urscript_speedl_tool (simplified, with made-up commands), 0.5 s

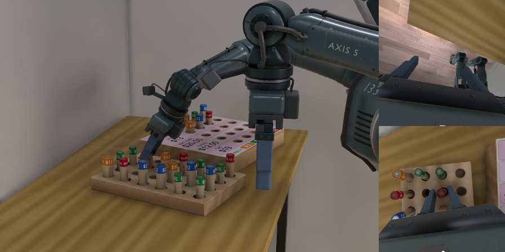R -99 513 1502, -45 87 18, 38 0 93, 30. L 111 318 873, 0 100 0, 13 0 99, 110. Base. Camera 583, 0 28 96, 100 0 0

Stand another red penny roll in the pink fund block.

right: speedl(in_tool([0.000, 0.000, 0.000, 0.00, 0.00, 0.00]), a=5)
right: rq_move(254)
left: speedl(in_tool([0.000, 0.000, 0.000, 0.00, 0.00, 0.00]), a=5)
left: rq_move(0)
set_base([0.000, 0.000, 0.000])
